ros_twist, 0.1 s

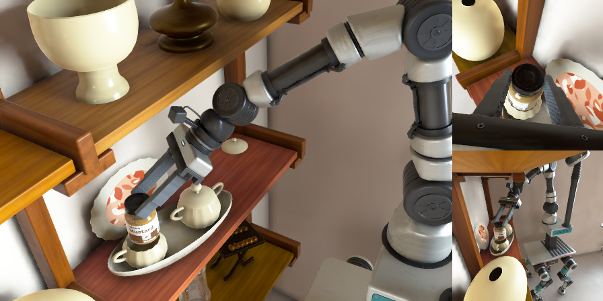R 523 320 1225, 53 55 -64, 72 -69 0, 53. Camera 13 817 1826, 42 -70 -58, -87 -48 -6

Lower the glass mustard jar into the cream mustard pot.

twist: {linear: {x: 0.000, y: 0.000, z: 0.000}, angular: {x: 0.00, y: 0.00, z: 0.00}}
gripper: {position: 0.048}
